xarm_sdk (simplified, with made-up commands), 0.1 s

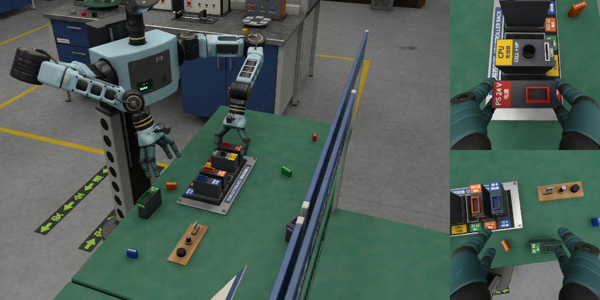R 450 -237 158, 39 11 -92, 26 -96 0, 102, tips 19 -60 131, 19 59 131, -19 59 131, -19 -59 131. L 453 78 67, 18 -44 -88, -93 -37 0, 87, tips 19 51 131, 19 -52 132, -19 -52 131, -19 51 132. Base. Camera 1375 -932 939, -58 61 -54, 73 68 -1
right.set_servo_cartesian([449.8, -236.9, 158.3, -180.0, -23.8, 15.3])
right.set_gripper_position(780)
right.move_thumb(18.6, -59.7, 131.0)
right.move_index(18.6, 59.0, 131.4)
right.move_middle(-18.6, 59.0, 131.4)
right.move_ring(-18.6, -59.0, 131.4)
left.set_servo_cartesian([453.3, 78.1, 67.2, 179.9, -28.4, -68.1])
left.set_gripper_position(660)
left.move_thumb(18.6, 50.6, 131.0)
left.move_index(18.6, -52.4, 131.5)
left.move_middle(-18.6, -52.1, 131.4)
left.move_ring(-18.6, 50.8, 131.8)
base.move(0.0, 0.0, 0.0)

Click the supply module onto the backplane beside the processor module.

right.set_servo_cartesian([449.6, -236.6, 158.4, -180.0, -23.8, 15.3])
right.set_gripper_position(781)
right.move_thumb(18.6, -59.3, 131.6)
right.move_index(18.6, 59.3, 131.3)
right.move_middle(-18.6, 59.3, 131.3)
right.move_ring(-18.6, -59.3, 131.3)
left.set_servo_cartesian([452.9, 78.9, 67.5, 179.8, -28.4, -68.1])
left.set_gripper_position(732)
left.move_thumb(18.6, 57.1, 131.0)
left.move_index(18.6, -58.3, 131.5)
left.move_middle(-18.6, -58.1, 131.4)
left.move_ring(-18.6, 56.8, 131.8)
base.move(0.1, -0.1, 0.0)
